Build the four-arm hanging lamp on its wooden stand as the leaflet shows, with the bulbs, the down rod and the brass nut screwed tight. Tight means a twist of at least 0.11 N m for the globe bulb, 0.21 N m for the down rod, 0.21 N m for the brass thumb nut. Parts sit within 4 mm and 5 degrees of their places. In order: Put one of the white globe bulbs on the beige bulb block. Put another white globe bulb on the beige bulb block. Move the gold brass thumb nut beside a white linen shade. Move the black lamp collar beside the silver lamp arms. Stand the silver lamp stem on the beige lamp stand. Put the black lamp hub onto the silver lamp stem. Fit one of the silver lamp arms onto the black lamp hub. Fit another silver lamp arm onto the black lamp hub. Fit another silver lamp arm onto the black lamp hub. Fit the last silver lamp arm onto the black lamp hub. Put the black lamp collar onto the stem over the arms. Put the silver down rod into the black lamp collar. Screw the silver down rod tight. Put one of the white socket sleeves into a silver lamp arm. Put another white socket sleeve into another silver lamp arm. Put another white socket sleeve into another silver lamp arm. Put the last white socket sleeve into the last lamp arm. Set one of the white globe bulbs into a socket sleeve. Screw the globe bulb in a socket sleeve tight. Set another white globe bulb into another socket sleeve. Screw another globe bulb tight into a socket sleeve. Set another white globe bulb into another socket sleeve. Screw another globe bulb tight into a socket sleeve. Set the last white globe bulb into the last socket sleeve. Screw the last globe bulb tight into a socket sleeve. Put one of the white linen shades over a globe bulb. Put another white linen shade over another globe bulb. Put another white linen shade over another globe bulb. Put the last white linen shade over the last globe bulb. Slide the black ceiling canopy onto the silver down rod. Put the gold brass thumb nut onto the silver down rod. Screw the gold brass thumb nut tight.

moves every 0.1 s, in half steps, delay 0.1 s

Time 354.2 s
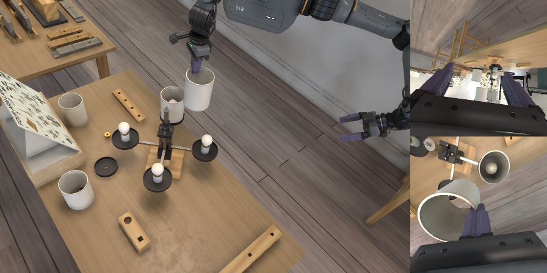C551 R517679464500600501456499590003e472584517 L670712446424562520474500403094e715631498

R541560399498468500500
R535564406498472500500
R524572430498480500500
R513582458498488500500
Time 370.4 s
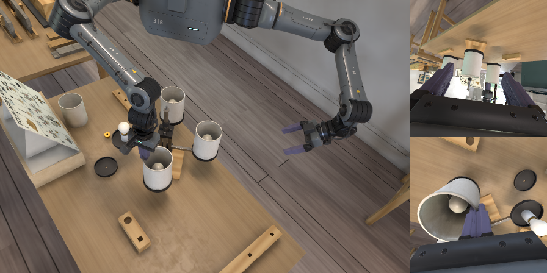C551 R476721399500600501406500535003e424617440 L605712423422562507491500400094e640631482

R500502500
hold
hold
R500504500
R500508500
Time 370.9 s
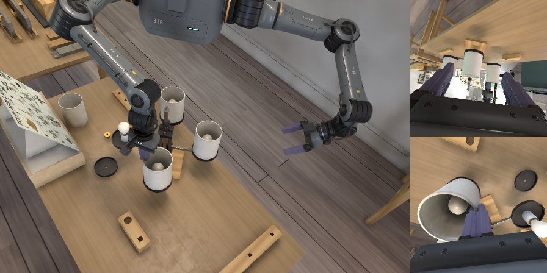C551 R476722399500600501406500535003e424618439 L605712423422562507491500400094e640631482

R500508500
R500502500
hold
hold
hold
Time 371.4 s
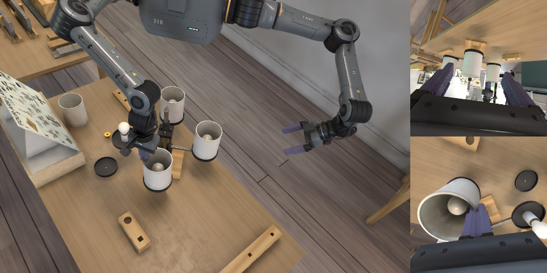C551 R476723399500600501406500535003e424618439 L605712423422562507491500400094e640631482

R500502500500500500521
hold
hold
hold
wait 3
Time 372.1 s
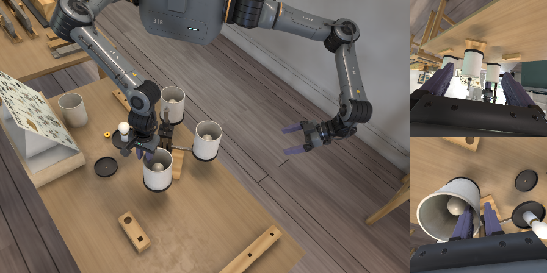C551 R476723399500600501406500535024e424618439 L605712423422562507491500400094e640631482

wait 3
R500468500
R493440506499504502510
R467438525499512502500
R440454550500518500500e419460525
